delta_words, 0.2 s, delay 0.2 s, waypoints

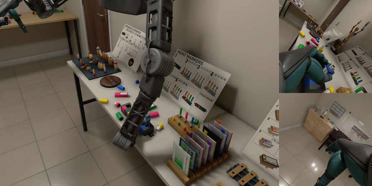R -537 283 889, 0 100 0, -73 0 -68, 96, tips 15 -12 123, 23 106 124, 6 106 125, -10 40 66. L 38 697 842, 80 27 54, 56 -2 -83, 18, tips 18 -28 124, 25 -61 126, 8 -62 125, -10 -43 56. Base. Camera 1585, 1 54 84, 100 -1 0

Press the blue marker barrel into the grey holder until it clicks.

R right 0t500500500i499500500m499500500r500499501 L right 1 down 11 tipnear 1 close 15t501472490i496516494m498512495r500501500 B500500500
